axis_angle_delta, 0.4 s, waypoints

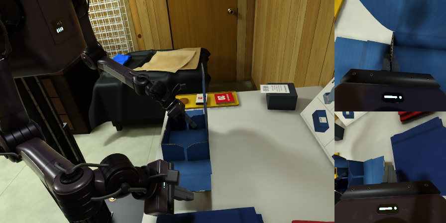R 443 -303 923, 58 30 -76, -1 -93 -38, 0. L 465 117 827, 64 -18 -75, -1 -97 23, 3. Base. Camera 486 -655 1405, -13 83 -54, 99 6 -15

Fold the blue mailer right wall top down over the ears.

right position: 0.8 2.1 -5.4; rotation: 0.05 0.13 0.99 0.5; gripper: 0.0
left position: -0.1 0.0 -0.3; rotation: -0.97 0.23 0.01 0.3; gripper: 0.0
